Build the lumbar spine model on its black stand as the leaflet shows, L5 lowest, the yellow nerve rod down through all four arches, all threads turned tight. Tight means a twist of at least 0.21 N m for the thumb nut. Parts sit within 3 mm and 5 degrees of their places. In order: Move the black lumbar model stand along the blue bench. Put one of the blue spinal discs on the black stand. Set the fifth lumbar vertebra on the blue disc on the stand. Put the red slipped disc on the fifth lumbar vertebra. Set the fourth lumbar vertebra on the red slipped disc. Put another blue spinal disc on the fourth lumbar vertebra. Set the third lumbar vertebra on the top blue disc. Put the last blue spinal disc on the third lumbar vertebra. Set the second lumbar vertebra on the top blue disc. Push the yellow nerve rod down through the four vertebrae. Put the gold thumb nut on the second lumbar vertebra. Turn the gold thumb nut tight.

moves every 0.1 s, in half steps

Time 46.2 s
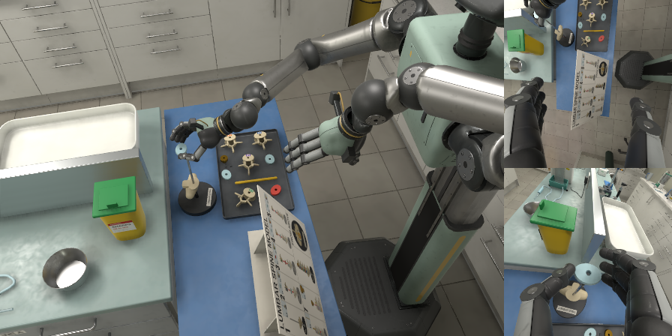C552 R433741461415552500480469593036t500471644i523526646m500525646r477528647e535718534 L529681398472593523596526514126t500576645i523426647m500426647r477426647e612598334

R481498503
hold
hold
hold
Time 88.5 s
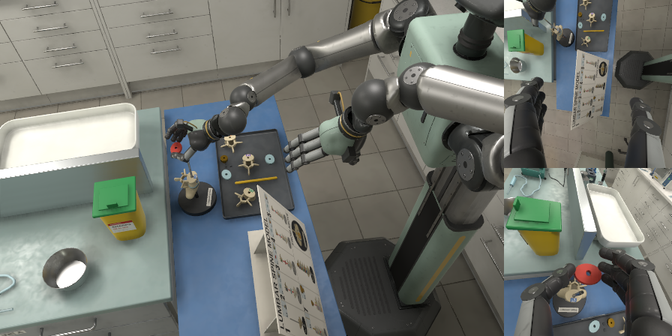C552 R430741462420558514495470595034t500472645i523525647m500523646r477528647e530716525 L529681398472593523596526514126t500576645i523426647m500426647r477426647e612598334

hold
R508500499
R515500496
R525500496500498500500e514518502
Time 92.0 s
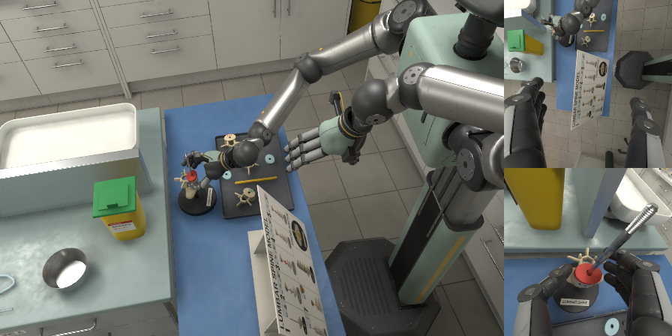C552 R437775461420558514494470595047t500467645i523532647m500532646r477532647e535723525 L529681398472593523596526514126t500576645i523426647m500426647r477426647e612598334

R510490502
R520480501
R536466500
R553458498500498500500
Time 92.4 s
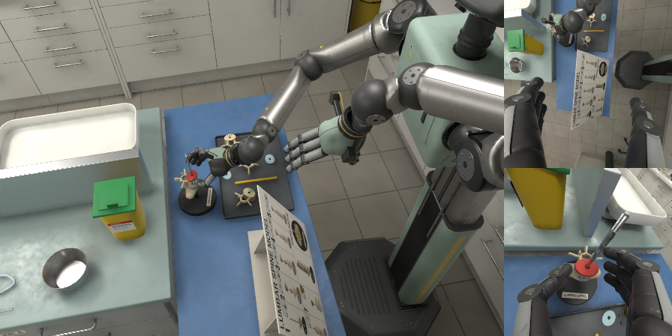C552 R442769460420558513494470595047t500467645i523532647m500532646r477532647e536723528 L529681398472593523596526514126t500576645i523426647m500426647r477426647e612598334

R563462500500492500500
R562476504500486500500e519494548
R554494505500476498500t500501500r500499500e524494552
R546510505501468496500
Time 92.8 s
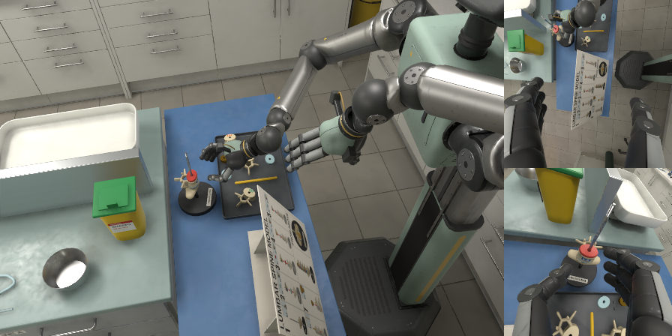C552 R455766460419559502480470593047t500467645i523532647m500532646r477532647e540721538 L529681398472593523596526514126t500576645i523426647m500426647r477426647e612598334

R541518507501464496500
R540520506500462498500
R538520506500462498500
R540522506500464498500e525478548
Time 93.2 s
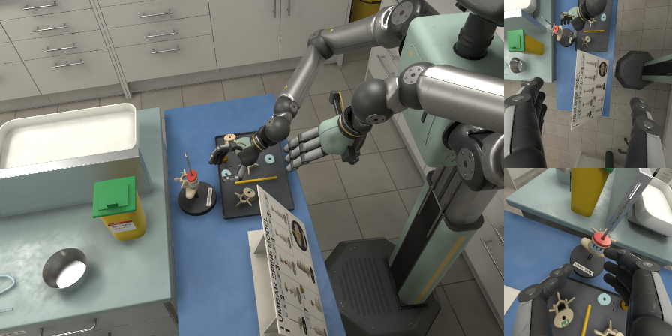C552 R463771461423560480455469584047t500467645i523532647m500532646r477532647e548720550 L529681398472593523596526514126t500576645i523426647m500426647r477426647e612598334

R540522506500462498500e521474546
R538524506501462496500e520474542
R533528507501462496500
R532530505500462498500
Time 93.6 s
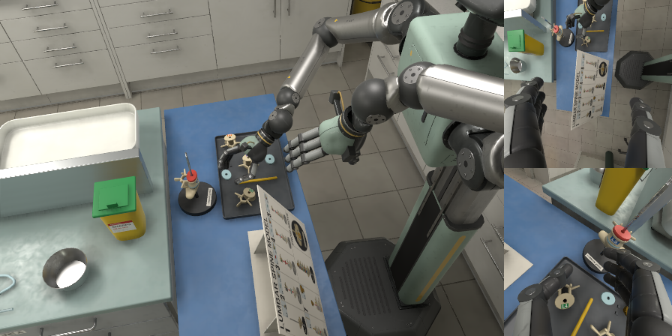C552 R471776462432562460433470567047t500467645i523532647m500532646r477531647e553715559 L529681398472593523596526514126t500576645i523426647m500426647r477426647e612598334

R533534507500462498500
R531534507500464498500
R530534505500462498500
R530536505502462498500
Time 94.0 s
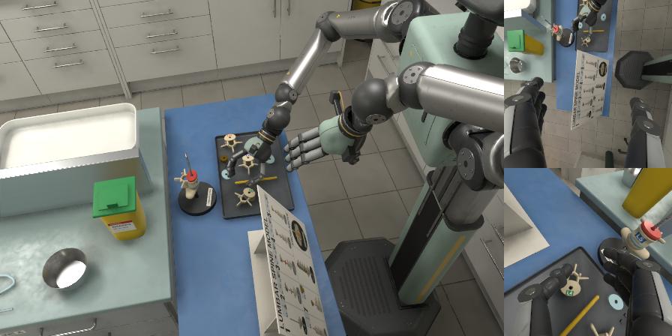C552 R477784462447563444416470545047t500467645i523532647m500532646r477531647e555712563 L529681398472593523596526514126t500576645i523426647m500426647r477426647e612598334

R528540504502466498500
R524544502502472498500
R520550501500478498500e490508488
R516550501500484500500e490512484
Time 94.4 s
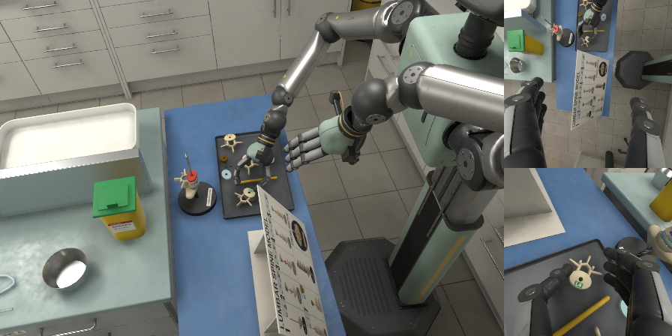C552 R482795463459564435409470528047t500467645i523532647m500532646r477531647e555713562 L529681398472593523596526514126t500576645i523426647m500426647r477426647e612598334

R512540502502490500500
R508526501502494500500
R504510499
hold
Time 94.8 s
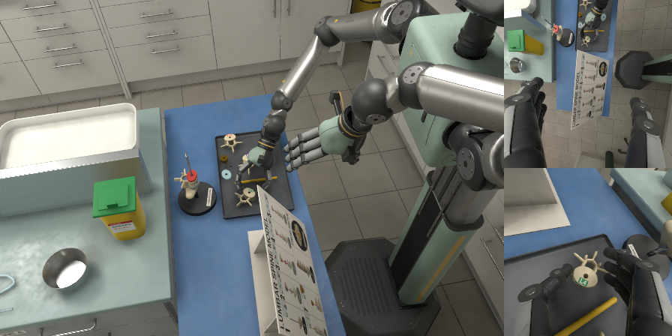C552 R483800463462565434408470524047t500467645i523532647m500532646r477531647e554715560 L529681398472593523596526514126t500576645i523426647m500426647r477426647e612598334

R502498500
hold
R502500500
R502506500
R502512502
R501518504
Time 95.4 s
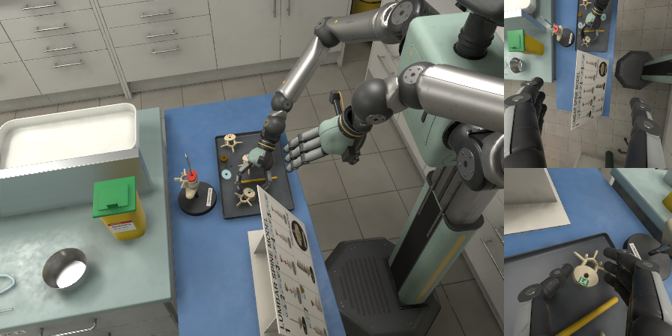C552 R483801463462565434408470524047t500467645i523532647m500532646r477531647e554715560 L529681398472593523596526514126t500576645i523426647m500426647r477426647e612598334

R502520502
R504516501
R502508500500500500500
R502502500
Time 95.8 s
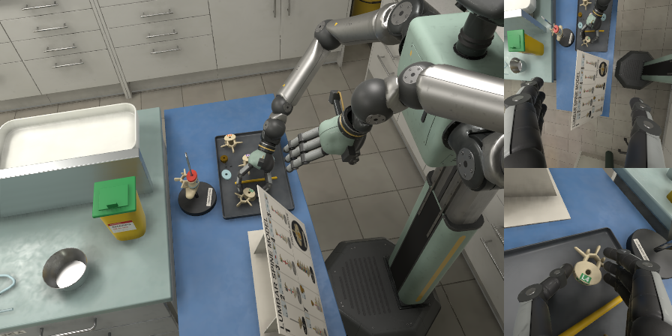C552 R483805464462565434408470524047t500467645i523532647m500532646r477531647e554717559 L529681398472593523596526514126t500576645i523426647m500426647r477426647e612598334

hold
Rt500502500i500498500m500499500r500498500
Rt500505500i500495500m500495500r500495500
Ri500491500m500492500r500492500
Rt500505500i500495500m500494500r500495500
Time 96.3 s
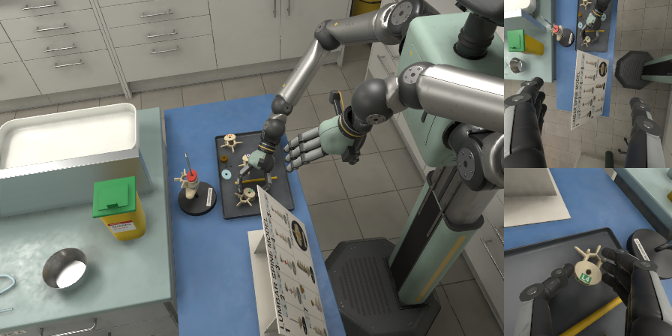C552 R483805464462565434408470524039t500471645i523527647m500528646r477527647e554717559 L529681398472593523596526514126t500576645i523426647m500426647r477426647e612598334

Rt500505500i500495500m500496500r500495500
Rt500499500i500496500m500496500r500501500
Rt500503499i500499499m500499500r500498499
Rt500506498i500498499m500499500r500496499
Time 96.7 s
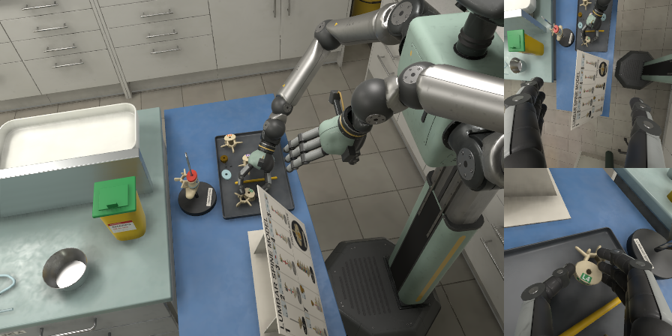C552 R483805464462565434408470524034t500472645i523522646m500523646r477527647e554717559 L529681398472593523596526514126t500576645i523426647m500426647r477426647e612598334

Rt500508498m500499499r500495499
Ri500498500r500494499
Ri500498500m500498500r500493499
hold
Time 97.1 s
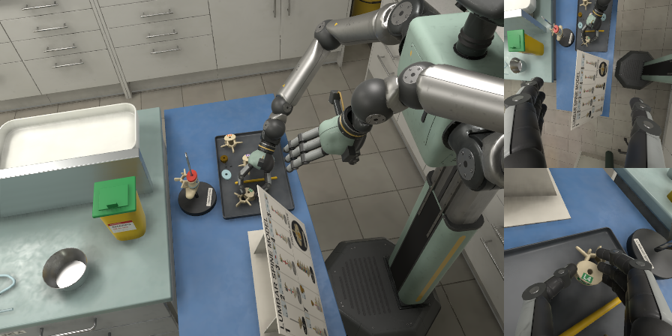C552 R483805464462565434408470524029t500474644i523520646m500521646r477527647e554717559 L529681398472593523596526514126t500576645i523426647m500426647r477426647e612598334

Rr500492498
Rt500506499i500499500m500499500r500491498
R502494498
R502488498
R500472500
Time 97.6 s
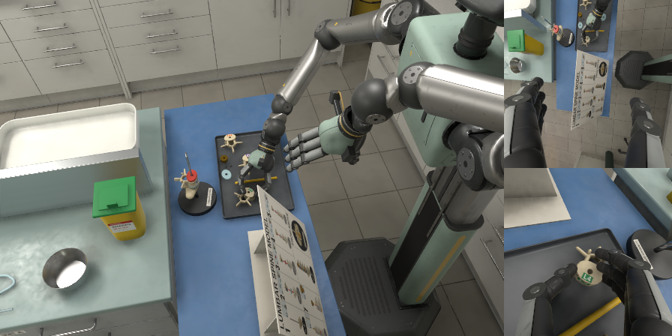C552 R483804464462565434408470524028t500475645i523519646m500521646r477527647e554717559 L529681398472593523596526514126t500576645i523426647m500426647r477426647e612598334

R498454500
R492434499500506500500
R484422499500512500500e493468519
R472412498500518500500e490468515
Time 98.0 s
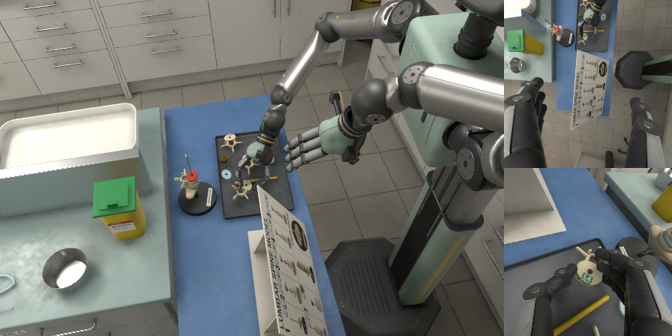C552 R481792464459565436409470528028t500475645i523519646m500521646r477527647e554711563 L529681398472593523596526514126t500576645i523426647m500426647r477426647e612598334

R460406494500524500500e489472508
R457406493500528500500e484476501
R457408493500528500500e480478499
R454404495500530500500e475480492
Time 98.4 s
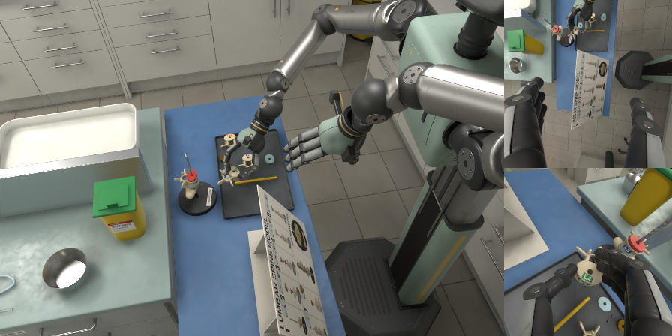C552 R472771463447565445416470546028t500475645i523519646m500521646r477527647e551705564 L529681398472593523596526514126t500576645i523426647m500426647r477426647e612598334

R452404494500530500500e468480485
R451408492500530500500e461484476
R449406492500532502500e453482464
R447410492502534502500e446480457
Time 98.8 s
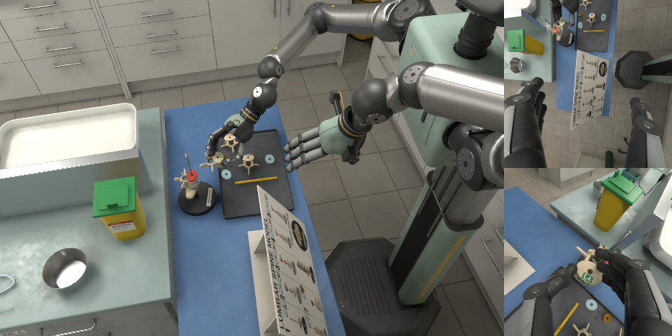C552 R461751462436565458429471564028t500475645i523519646m500521646r477527647e544701560 L529681398472593523596526514126t500576645i523426647m500426647r477426647e612598334

R442414493502534500500e444490445
R436432492500532500500e452516430
R427450490500530500500e459538416
R418478491502526500500e467548412
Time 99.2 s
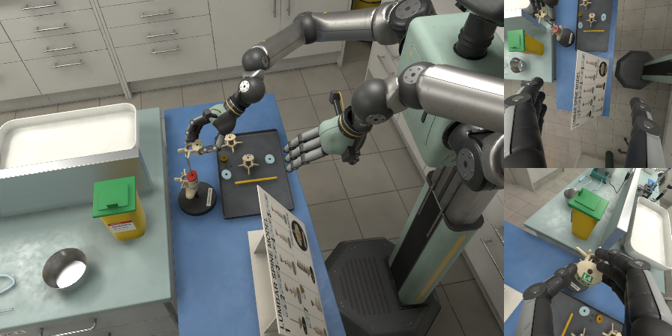C552 R446737461428564475446471579028t500475645i523519646m500521646r477527647e533704546 L529681398472593523596526514126t500576645i523426647m500426647r477426647e612598334

R418496493502524500500e475546413
R438504496500518500500e486534435
R462504498500510500500e493522456
R482500499e498512477
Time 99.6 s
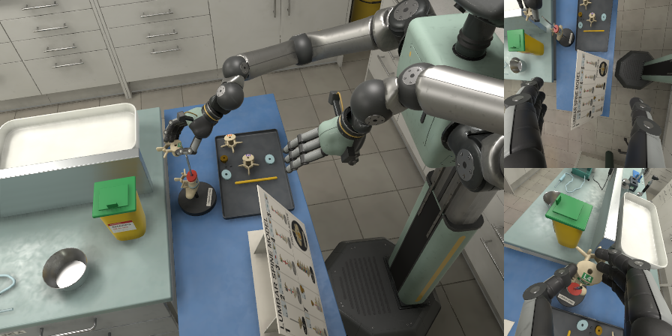C552 R431736460426565485457471585028t500475645i523519646m500521646r477527647e530711532 L529681398472593523596526514126t500576645i523426647m500426647r477426647e612598334

hold
R504498501500502502500
hold
hold
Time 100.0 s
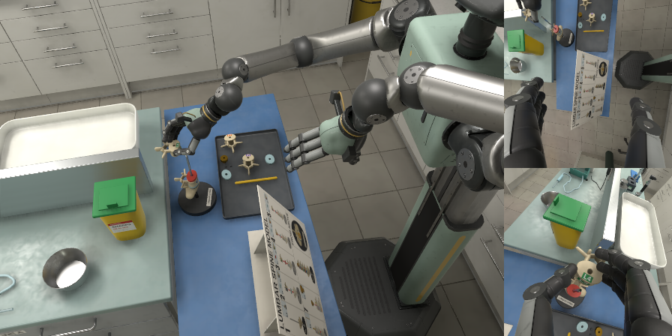C552 R431737460425565485458471586028t500475645i523519646m500521646r477527647e530712531 L529681398472593523596526514126t500576645i523426647m500426647r477426647e612598334

R506500501502498502500
R514500502e511514506
R526502504501496504500e521528509
R532504503503494507500e528532517
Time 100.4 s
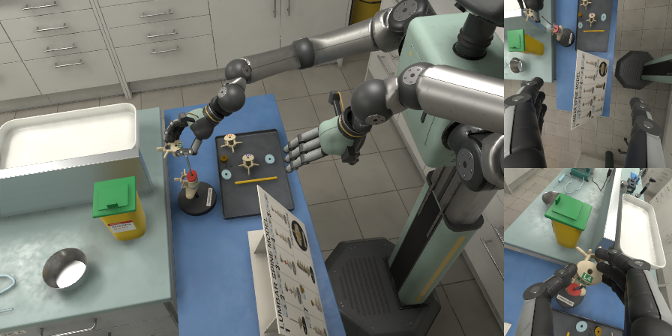C552 R433737460424563485457469585028t500475645i523519646m500521646r477527647e532715532 L529681398472593523596526514126t500576645i523426647m500426647r477426647e612598334

R530508505503496509500e527526519
R523510506501498506500e522516518
R514514502e512508512
R506516501e507504507
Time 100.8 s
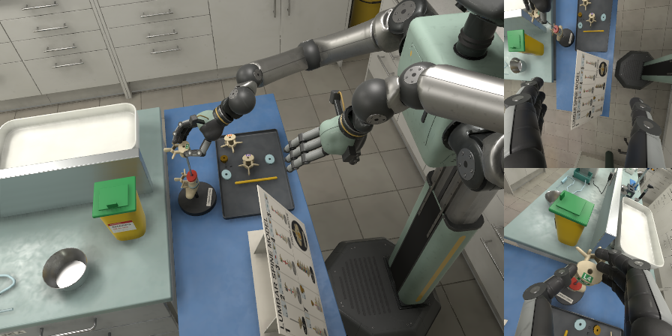C552 R438740461422560484457466583028t500475645i523519646m500521646r477527647e537719536 L529681398472593523596526514126t500576645i523426647m500426647r477426647e612598334

R504526501
R502536500
R504548501
R504556501
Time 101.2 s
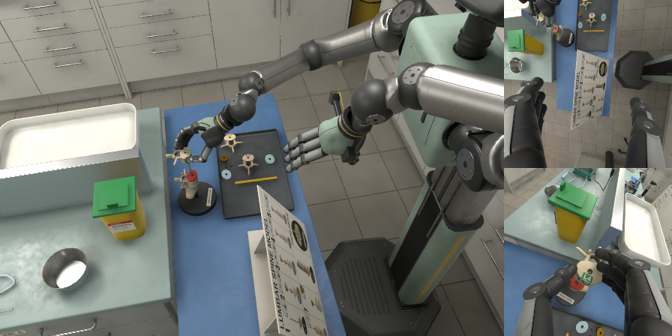C552 R438748461422561484456466583028t500475645i523519646m500521646r477527647e539720538 L529681398472593523596526514126t500576645i523426647m500426647r477426647e612598334

R504560501
R504562503e505502505
R502560502
R502554500
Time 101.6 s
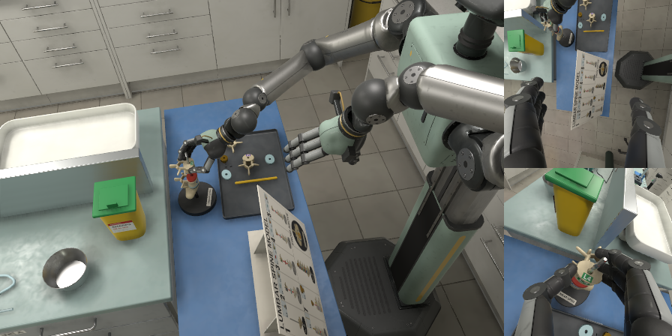C552 R437761461422560484457466583028t500475645i523519646m500521646r477527647e541721539 L529681398472593523596526514126t500576645i523426647m500426647r477426647e612598334

R504544501
R504530501
R502516500
R502508500
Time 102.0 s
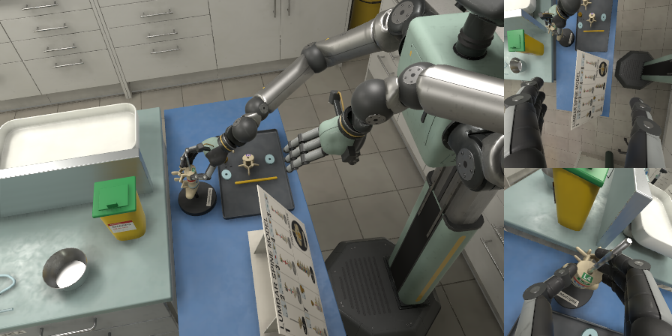C552 R438769461422560484457466583028t500475645i523519646m500521646r477527647e542723538 L529681398472593523596526514126t500576645i523426647m500426647r477426647e612598334

hold
R504502501t500504499i500499500r500493498
Rt500501500i500499500r500497500
Rt500499500i500501500r500501500
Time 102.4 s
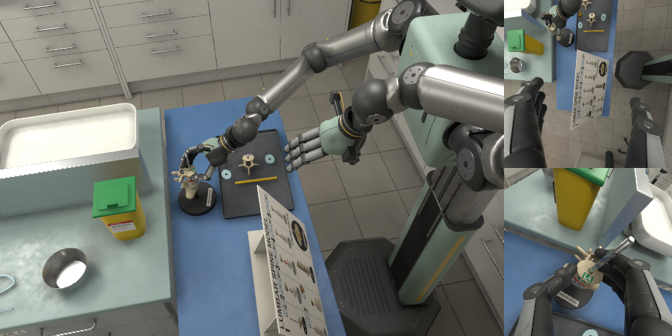C552 R438769461422560484457466583028t500475645i523519646m500521646r477528647e542723538 L529681398472593523596526514126t500576645i523426647m500426647r477426647e612598334

Rm500501500
Rt500499500i500502500m500502500
Rt500498500i500502500m500502500r500501500
Rt500496500i500504500m500504500r500503500
Rt500492500i500510500m500509500r500506499
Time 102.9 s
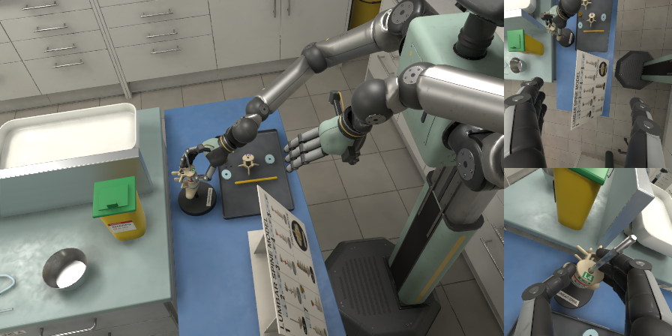C552 R438770461422560484456466583033t500472645i523521646m500523646r477530647e542723538 L529681398472593523596526514126t500576645i523426647m500426647r477426647e612598334

Rt500494500i500510500
Ri500508501m500507501r500502500
Rr500499500
hold
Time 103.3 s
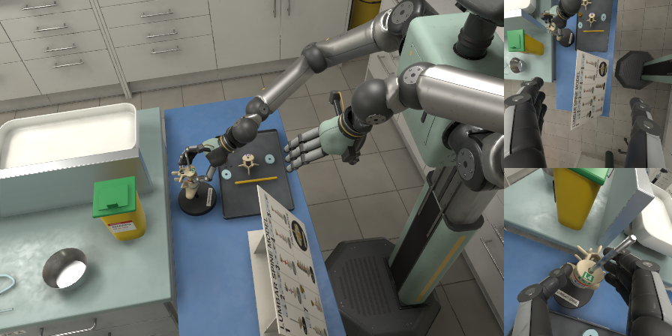C552 R438769461422560484457466583047t500467645i523532647m500532647r477533647e542723538 L529681398472593523596526514126t500576645i523426647m500426647r477426647e612598334

hold
hold
R508490503
R517478505
R537466512e510492528
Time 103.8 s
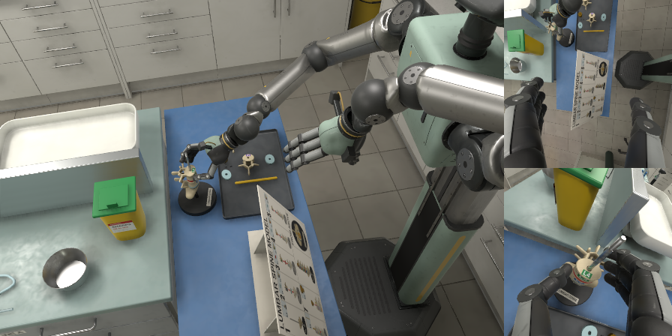C552 R440767461422560484457466583048t500467645i523532647m500532647r477533647e543723539 L529681398472593523596526514126t500576645i523426647m500426647r477426647e612598334

R556458519e520490542
R570464531e532492552
R577480541t500501500i500498500m500498500r500498500e541490559
R579504551498500500500t500502500r500499500
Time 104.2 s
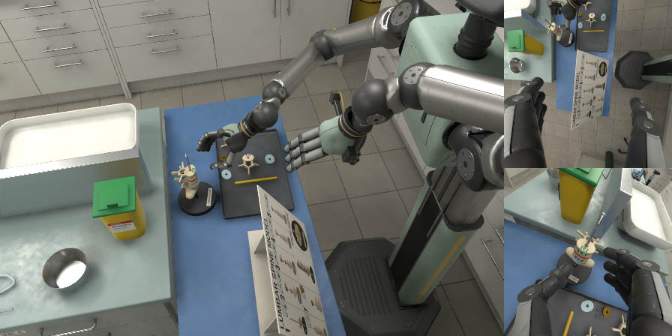C552 R455761469422560484457466583047t500467645i523531647m500531647r477532647e550721551 L529681398472593523596526514126t500576645i523426647m500426647r477426647e612598334

R578520557t500506499i500497499m500496499r500497499
R580530559498498502500t500501500i500499500m500499500r500499500
R580534559498498502500r500499500
R579538561i500501500m500501500e558466558
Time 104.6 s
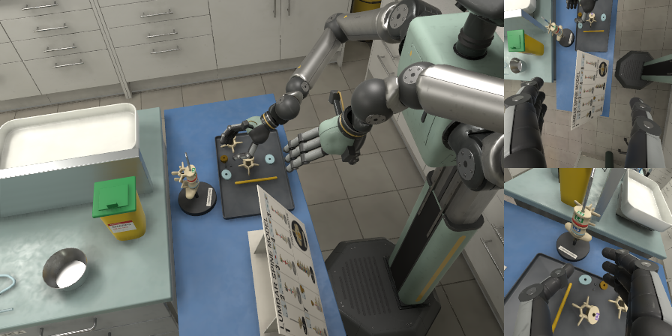C552 R472768482422560482456467584043t500469645i523530647m500530647r477530646e563716566 L529681398472593523596526514126t500576645i523426647m500426647r477426647e612598334

R576540557498500502500e551466549
R572546554
R570554554498500500500
R569558551496500499500
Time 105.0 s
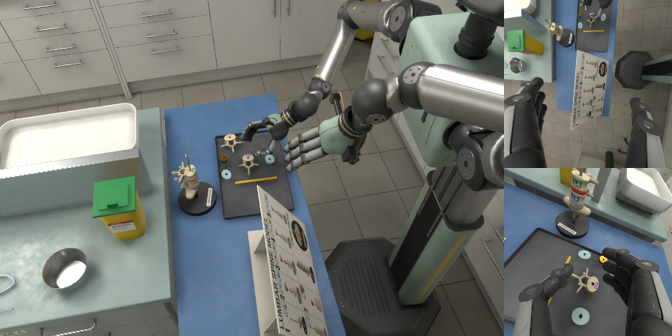C552 R488779494422559481456469584044t500469645i523530646m500530647r477530646e575709575 L529681398472593523596526514126t500576645i523426647m500426647r477426647e612598334

R565558549
R558560544498500502500
R547560534
R533558523
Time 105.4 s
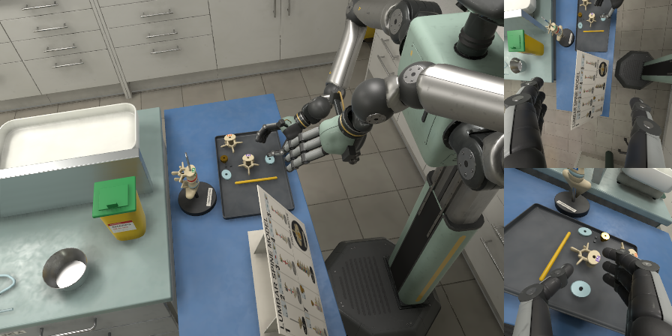C552 R499792503422559480456470585044t500469645i523530646m500530647r477530646e582709577 L529681399472593523596526514126t500576645i523426647m500426647r477426647e611598334

R524552514
R515540508
R511526506
R506512501
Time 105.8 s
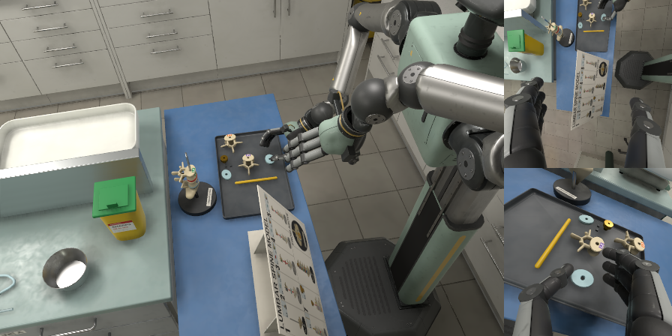C552 R502800504421558480456470585044t500469645i523530646m500530647r477530646e584713575 L529681398472593523596526514126t500576645i523426647m500426647r477426647e611598334

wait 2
R502498500
hold
R502504500
R500512498
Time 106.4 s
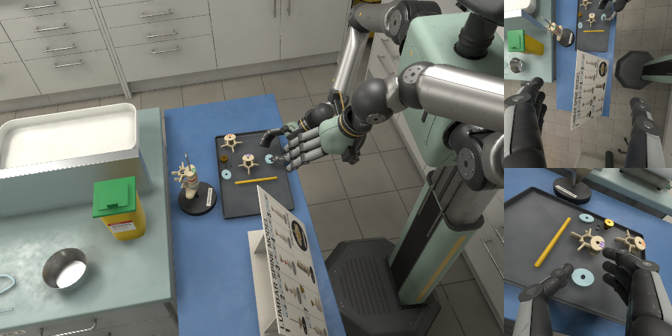C552 R502801504421559480456470585044t500469645i523530646m500530647r477530646e584713575 L529681399472593523596526514126t500576645i523426647m500426647r477426647e611598334

R500522498
R502530498e494518487
R502530498
R500524500
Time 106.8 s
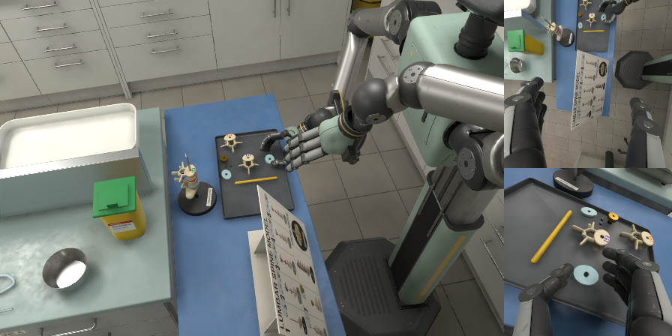C552 R501807504421558480456470585044t500469645i523530646m500530647r477530646e583717573 L529681398472593523596526514126t500576645i523426647m500426647r477426647e611598334

R502516500
R502510498
R504506501
Rt500498501
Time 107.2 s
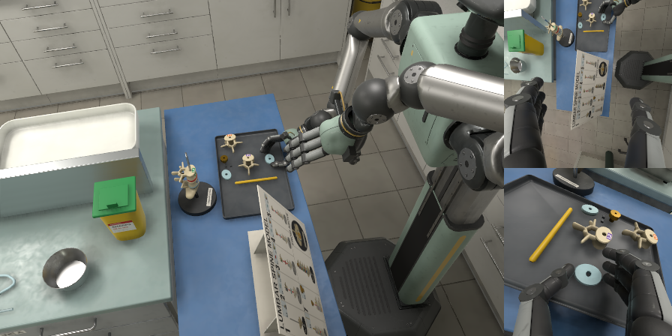C552 R501809504421558480456470585042t500470644i523530646m500530647r477530646e583718572 L529681398472593523596526514126t500576645i523426647m500426647r477426647e611598334

Rt500502501i500497500m500497500r500497500
Rt500503501i500495500m500495500r500496500
Rt500504501m500495500r500496500
Rt500499500i500496500m500495500r500501500
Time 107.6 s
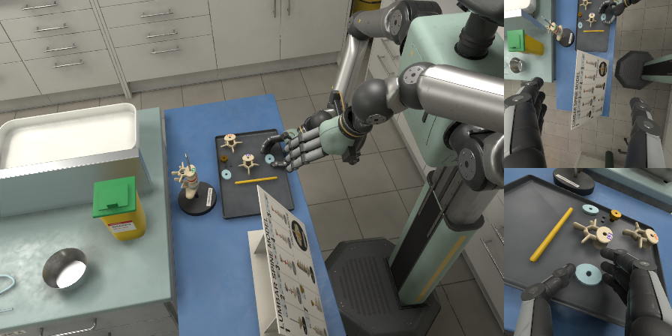C552 R502809504421558479456471585036t500472645i523526646m500526647r477529647e583718572 L529681398472593523596526514126t500576645i523426647m500426647r477426647e611598334

Rt500501500i500501500m500499500r500499500
Ri500501500m500501500
Ri500501500m500501500r500497500
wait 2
R501500504
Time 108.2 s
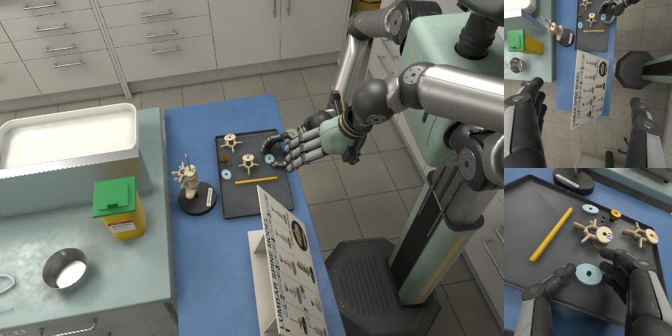C552 R502809504421558479456471585035t500472645i523526646m500525647r477529647e583718572 L529681398472593523596526514126t500576645i523426647m500426647r477426647e611598334

R501494504
R502478502t500502500
R498458498
R491440493500502502500
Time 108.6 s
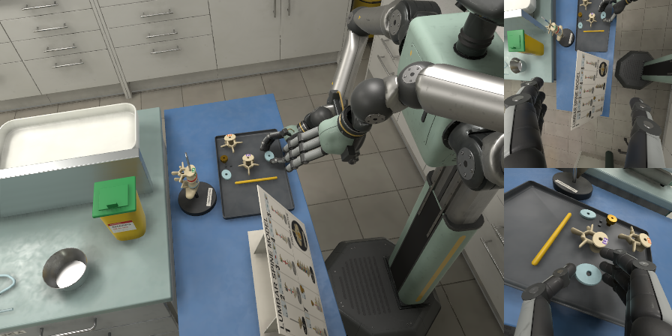C552 R501803504421559480456470585035t500472645i523526646m500525647r477529647e583716574 L529681399472593523596526514126t500576645i523426647m500426647r477426647e611598334

R480430487500504502500
R463428476500506500500
R450426468500506500500e470488499
R443424463500508500500
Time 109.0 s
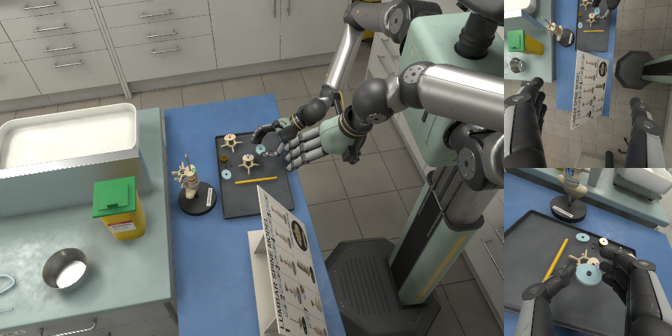C552 R492787499420558483460470587035t500473645i523526646m500525647r477529647e580712575 L529681399472593523596526514126t500576645i523426647m500426647r477426647e611598334

R441426462500508500500
R439424462500508500500
R443426463500508500500
R441428460500508500500
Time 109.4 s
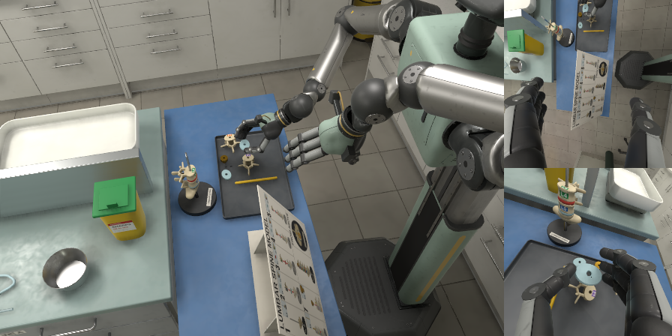C552 R479771491420558488466470589035t500473645i523526646m500525647r477529647e572713572 L529681398472593523596526514126t500576645i523426647m500426647r477426647e612598334

R440428460500508500500
R436428459500508500500e447518461
R436430459500508500500
R436432459500508500500
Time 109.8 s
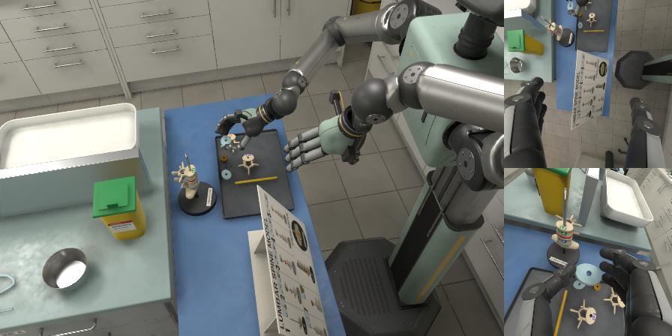C552 R464756482419558493471470591035t500473645i523526646m500525647r477529647e562717563 L529681398472593523596526514126t500576645i523426647m500426647r477426647e612598334

R436434457500508500500e461562415
R438436458502508500500e461560403
R436440455502508500500e451540403
R432452455500508500500e439508415
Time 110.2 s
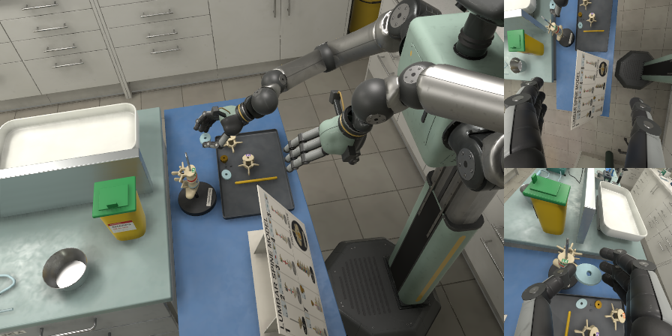C552 R449743473419558499477470593035t500473645i523526646m500525647r477529647e552728544 L529681398472593523596526514126t500576645i523426647m500426647r477426647e612598334

R428468454500508500500
R426484454500506500500
R430496456500504500500
R448500468
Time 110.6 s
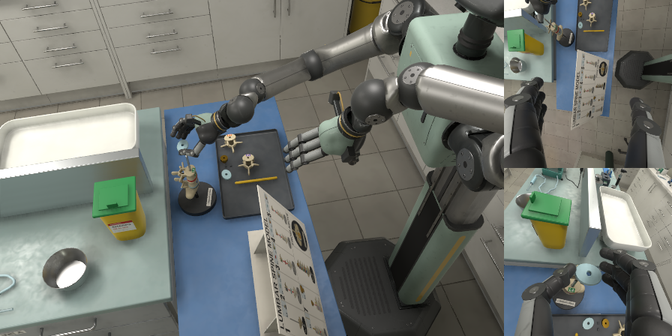C552 R433740464419559502481470593035t500473645i523526646m500525647r477529647e539725530 L529681398472593523596526514126t500576645i523426647m500426647r477426647e612598334

R467500481500502502500
R487500492
hold
hold
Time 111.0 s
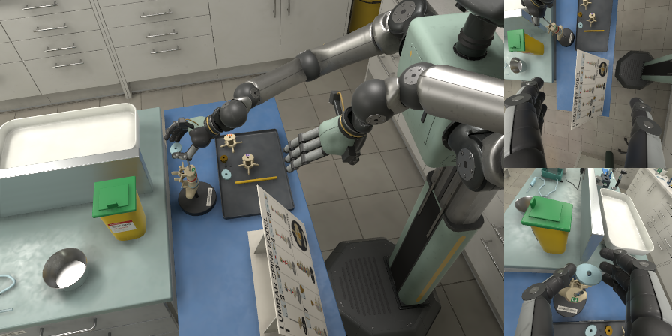C552 R430740462419558503482470594035t500473645i523526646m500525647r477529647e535722527 L529681398472593523596526514126t500576645i523426647m500426647r477426647e612598334

hold
hold
hold
R508498499
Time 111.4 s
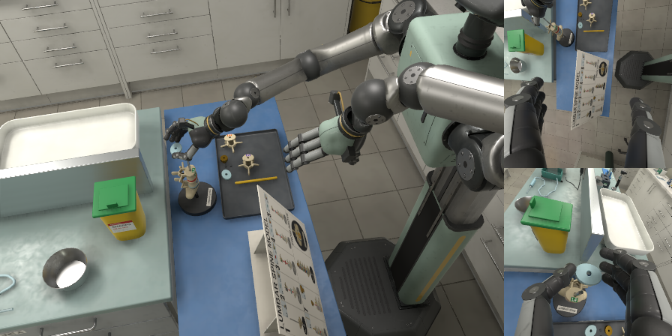C552 R430741462419558503482470594035t500473645i523526646m500525647r477529647e535722527 L529681398472593523596526514126t500576645i523426647m500426647r477426647e612598334

R514498500
R522500499500498500500
R531504499
R529506498500498500500e506500515
